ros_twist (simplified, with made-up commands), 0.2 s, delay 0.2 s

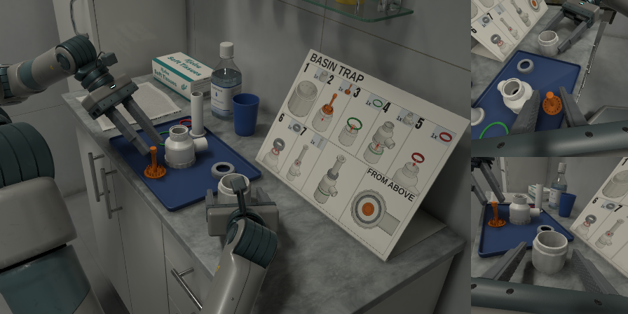R 509 -278 36, 67 67 -33, 71 -71 0, 95. L 483 -49 84, 16 -69 -70, -97 -23 0, 40. Base. Camera -131 -787 660, 66 52 -54, 63 -77 2

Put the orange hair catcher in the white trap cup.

right_twist: {linear: {x: 0.003, y: 0.003, z: -0.002}, angular: {x: 0.00, y: 0.00, z: 0.00}}
right_gripper: {position: 0.095}
left_twist: {linear: {x: 0.000, y: 0.000, z: 0.000}, angular: {x: 0.00, y: 0.00, z: 0.00}}
left_gripper: {position: 0.040}
cmd_vel: {linear: {x: 0.000, y: 0.000}, angular: {z: 0.00}}
